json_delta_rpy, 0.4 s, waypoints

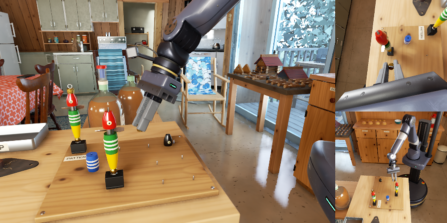R 548 25 139, 34 37 -87, 73 -68 0, 17. Camera 355 448 320, 27 -91 -31, -96 -29 0

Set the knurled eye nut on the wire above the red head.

{"arm": {"position": {"x": 34.6, "y": 27.0, "z": 69.7}, "rotation": {"roll": -0.1, "pitch": 0.2, "yaw": 7.4}, "grip": 0.00}}
